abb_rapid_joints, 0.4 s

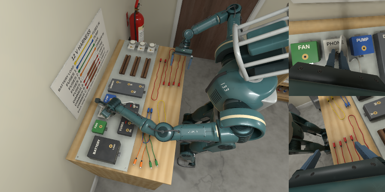R joints 23 100 -40 127 126 -53 108, 306 -274 149, 4 62 -79, 100 -8 -2, 110. L joints 71 12 -69 38 63 -58 5, 716 136 63, 44 -16 -88, -34 -94 0, 13. Torso joints 453. Base. Camera 386 553 1019, 10 -52 -85, -98 -21 1
T_ROB_R: MoveAbsJ [22.6,100.2,-40.2,127.1,126.2,-53.2,108.4], vmax, fine, tool0;
T_ROB_R: g_MoveTo 110.0;
T_ROB_L: MoveAbsJ [71.5,11.6,-69.1,38.0,63.4,-58.1,4.8], vmax, fine, tool0;
T_ROB_L: g_MoveTo 12.6;
Set_torso [453.4];
Set_base [0.0,0.0,0.0];

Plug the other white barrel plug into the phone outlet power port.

T_ROB_R: MoveAbsJ [22.7,100.3,-40.2,127.2,126.3,-53.1,108.3], vmax, fine, tool0;
T_ROB_L: MoveAbsJ [71.5,11.6,-68.8,37.6,63.9,-58.5,4.3], vmax, fine, tool0;
T_ROB_L: g_MoveTo 0.5;
